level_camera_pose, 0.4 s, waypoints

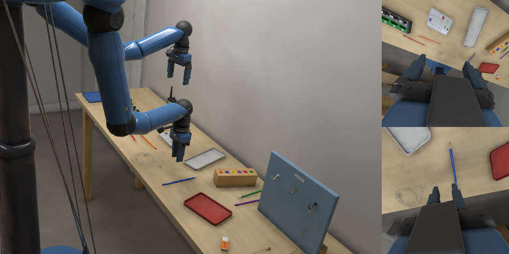R 43 805 1388, 0 100 -1, 47 -1 -88, 32. L 9 547 1645, 0 100 0, 71 0 -70, 94. Base. Camera 912, 5 43 90, 99 -12 0
R511701597500600499547499412032 L502637661500600500571500430094 B500500500

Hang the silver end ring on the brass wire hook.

R494713615500600500535500406032
